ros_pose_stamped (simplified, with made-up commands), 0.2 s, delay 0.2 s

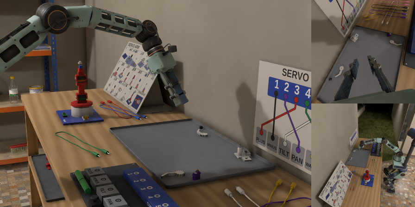R 747 -54 190, 30 -47 -83, -82 -57 2, 36. Base. Camera 92 -1302 540, 39 88 -25, 91 -40 1
pose: {position: {x: 0.7467, y: -0.0542, z: 0.1901}, orientation: {x: 0.849, y: -0.443, z: 0.250, w: 0.144}}
gripper: {position: 0.0358}
base: {forward: 0.0000, left: 0.0000, turn_left: 0.000}

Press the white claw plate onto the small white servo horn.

pose: {position: {x: 0.8206, y: -0.1411, z: 0.1519}, orientation: {x: 0.875, y: -0.308, z: 0.352, w: 0.128}}
base: {forward: 0.0000, left: 0.0003, turn_left: 0.000}
